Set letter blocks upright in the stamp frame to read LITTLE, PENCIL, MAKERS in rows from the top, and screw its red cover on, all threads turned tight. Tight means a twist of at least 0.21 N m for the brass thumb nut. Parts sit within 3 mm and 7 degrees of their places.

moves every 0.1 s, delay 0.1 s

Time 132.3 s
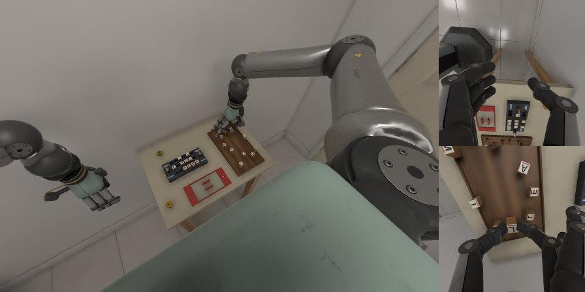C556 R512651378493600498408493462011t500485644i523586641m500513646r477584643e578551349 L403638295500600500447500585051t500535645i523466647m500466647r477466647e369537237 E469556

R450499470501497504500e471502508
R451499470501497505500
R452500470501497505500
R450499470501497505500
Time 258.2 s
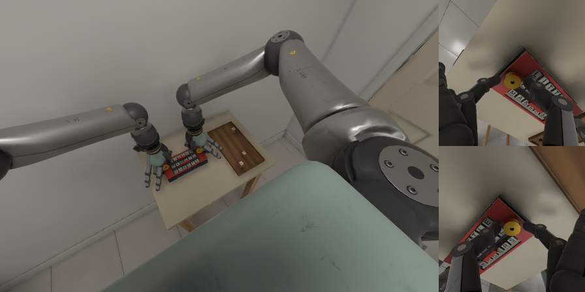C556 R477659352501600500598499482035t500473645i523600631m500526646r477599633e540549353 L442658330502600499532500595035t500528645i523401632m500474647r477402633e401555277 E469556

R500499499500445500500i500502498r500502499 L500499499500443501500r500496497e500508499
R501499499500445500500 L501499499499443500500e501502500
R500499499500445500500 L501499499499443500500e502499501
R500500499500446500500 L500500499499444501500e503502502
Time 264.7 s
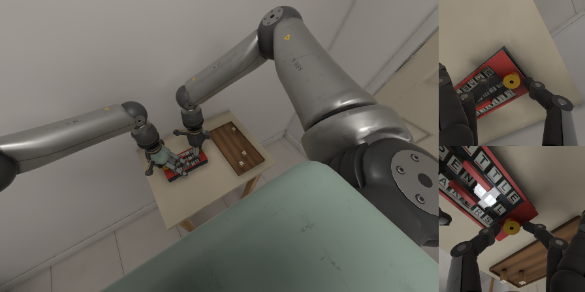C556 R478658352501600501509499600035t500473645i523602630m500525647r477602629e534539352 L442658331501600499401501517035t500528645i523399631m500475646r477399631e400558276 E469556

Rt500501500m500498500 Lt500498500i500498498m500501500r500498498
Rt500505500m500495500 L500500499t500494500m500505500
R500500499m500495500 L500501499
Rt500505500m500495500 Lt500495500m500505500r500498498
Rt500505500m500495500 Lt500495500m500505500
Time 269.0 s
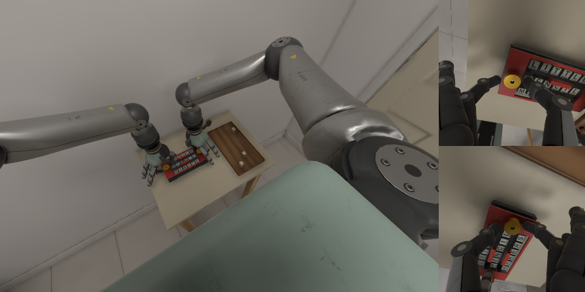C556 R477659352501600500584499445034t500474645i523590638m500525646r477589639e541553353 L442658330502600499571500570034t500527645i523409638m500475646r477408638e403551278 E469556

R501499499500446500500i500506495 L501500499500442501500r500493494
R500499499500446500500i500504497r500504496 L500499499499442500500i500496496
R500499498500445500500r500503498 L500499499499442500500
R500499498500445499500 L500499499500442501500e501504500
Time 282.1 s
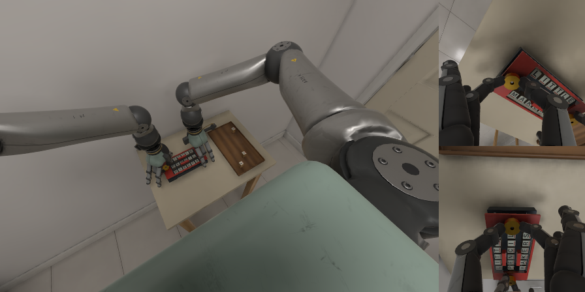C556 R477659352502600499561498420020t500481644i523578645m500518646r477578645e542556353 L441658330499600500541500591019t500520645i523412641m500483646r477423646e405544280 E469556

R499499498500496500500 L500499498500507500500
hold
hold
L499499498501503500500
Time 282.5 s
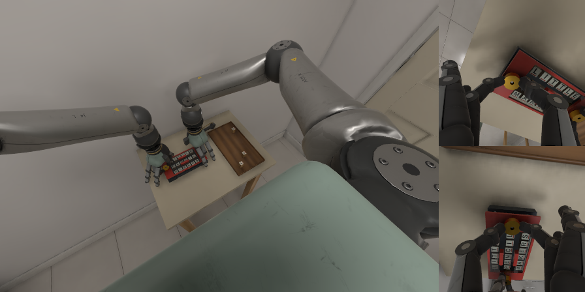C556 R477659352501600498566498425019t500481644i523578645m500518646r477578645e542555353 L441658330499600500550500587019t500520645i523412641m500483646r477423646e406543280 E469556

L499499498501505500500e502497501
L499499498500505500500
Rt500524489i500499500m500463479 L500499498500504500500
L500499498500503500500
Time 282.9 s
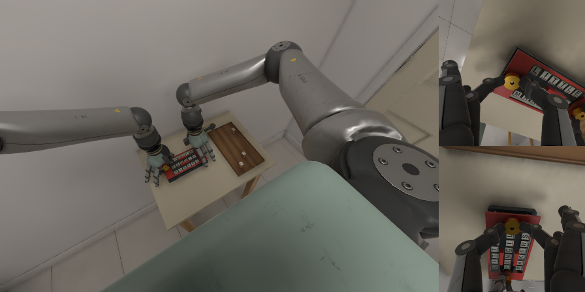C556 R477660352501600498566498425019t500481644i523578645m500518646r477578645e542556353 L441659330499600501554500584019t500520645i523412641m500483646r477423646e406543280 E469556

hold
L499499498
hold
Rt500518493m500470486 Lt500480492m500528487
Rt500506498m500489497 Lt500493498m500510497
Rt500499500m500500501 Lt500501500i500499500m500500501
Rm500501500 Lm500499500
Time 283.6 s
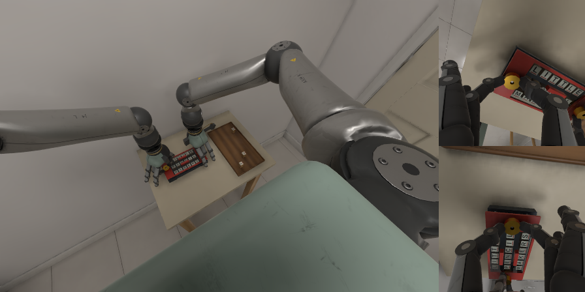C556 R477660352501600498566498425020t500481644i523577645m500519646r477578645e542556353 L441659330499600500556500583020t500520645i523412641m500482646r477423646e407543280 E469556

R499499499 Lt500500499
R500499499t500499500m500500499 Lt500500499m500499499
R500498498t500497500m500501499 L500498499t500502499i500501501m500497499
R500494498t500492500i500508496m500506499r500508496 L500494499t500506500i500496497m500493500r500492496
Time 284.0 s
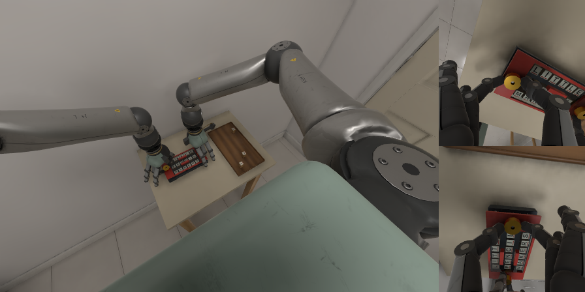C556 R477659352501600498566498425024t500479644i523577645m500521647r477578645e542556353 L441659330499600500556500583024t500523645i523412641m500481647r477423646e407543280 E469556

R500489499i500516491m500507499r500515491 L500489498t500508500i500491493m500493500r500486492
R500485499i500517490m500505500r500516491 L500485498t500505500i500490493r500484491
R500481499t500498501i500515490m500501501r500515490 L500482499t500502500r500485490
R503476499i500510492r500511492 L498476498i500495496r500488491
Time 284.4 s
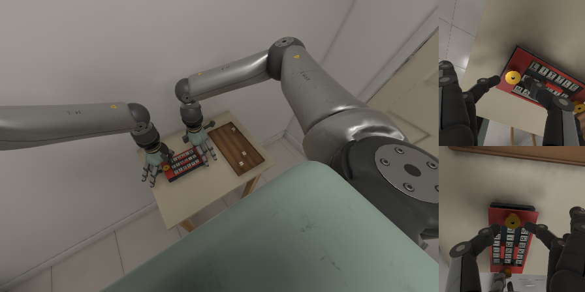C556 R477655352501600498566498425038t500472644i523593637m500527646r477594637e543554353 L442654330499600501556500583037t500529645i523405636m500474646r477408638e406540280 E469556

R506470500i500507494e506473501 L496470494i500494495
R514468501e510463499 L492467487i500495496r500495496
R521469501i500503498r500503497e519467498 L488469480i500496496
R525476501t500499500 L486476478
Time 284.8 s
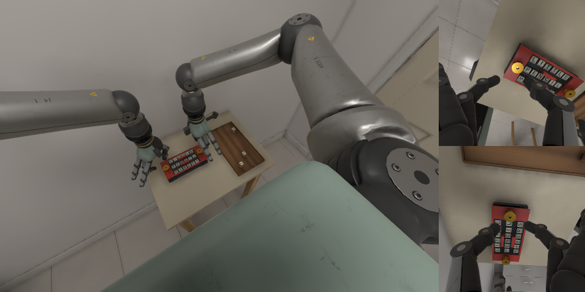C556 R481642353501600499566498425037t500472645i523601630m500527647r477601631e547542353 L439641327499600501556500583038t500529645i523399630m500473646r477398630e402531276 E469556

R524484501 L487484480i500499498
R515492501r500503497 L492493487i500498498
Li500498498
L499500499
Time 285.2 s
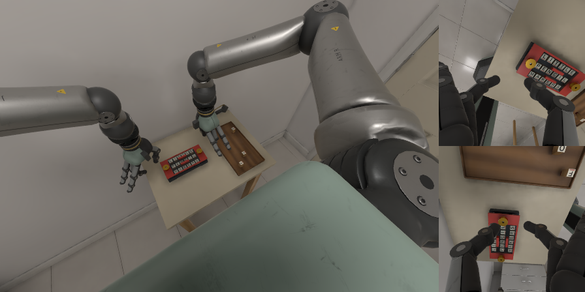C555 R489636354501600498566498425038t500471645i523603629m500527647r477600632e556536353 L435635320499600501556500583038t500529645i523401633m500473646r477398629e395526269 E469556

hold
Li500498498
hold
hold
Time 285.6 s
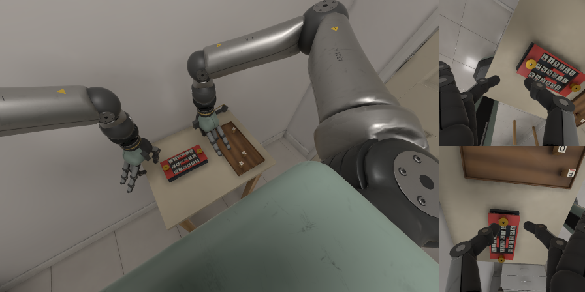C556 R489636354501600498566498425038t500471645i523603629m500527647r477600631e556536352 L435635320499600500556500583038t500529645i523403634m500473646r477398629e395526269 E469556

hold
hold
hold
hold
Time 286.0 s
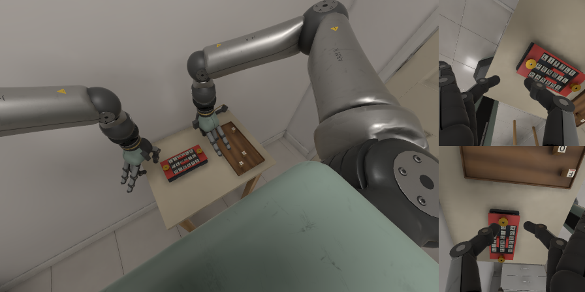C556 R489636354501600498566498425038t500471645i523603629m500527647r477600631e556536352 L435635320499600500556500583038t500529645i523404635m500473646r477398629e395526269 E469556

hold
hold
hold
hold
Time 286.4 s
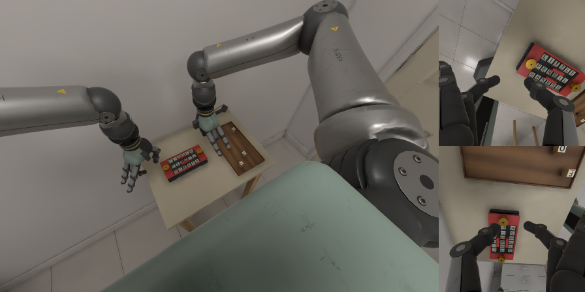C556 R489636354501600498566498425038t500471645i523603629m500527647r477600631e556536352 L435635320499600500556500583038t500529645i523404635m500473646r477398629e395526269 E469556

done
